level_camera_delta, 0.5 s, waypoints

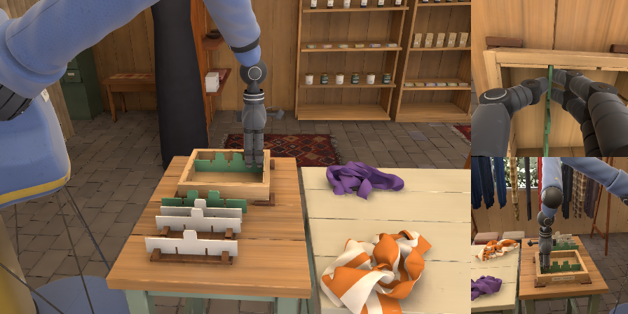R 42 493 979, 0 100 -8, -10 -8 -99, 0, tips 0 -11 176, 15 9 178, -15 9 177. Camera 549, -1 44 90, 100 3 0

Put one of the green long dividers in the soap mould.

R500500500500500500506t500495500i500505500m500505500
